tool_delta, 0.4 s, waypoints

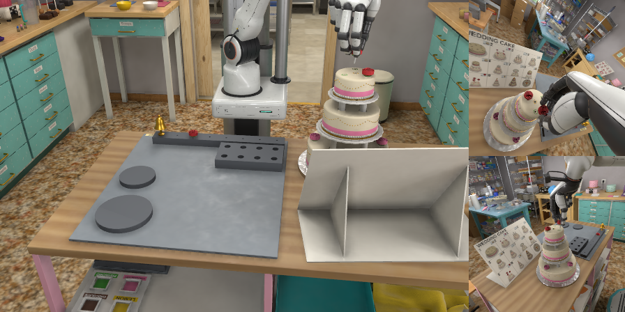R 322 339 1172, -1 100 0, -64 0 -77, 23, tips 21 44 177, 34 89 178, 9 88 177, -15 61 80, -31 59 72. Base. Camera 694, -1 50 87, 100 2 0

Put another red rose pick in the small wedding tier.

R503503503500500500485t501509498i499494498m499497499r500500500l501500500 B500500500
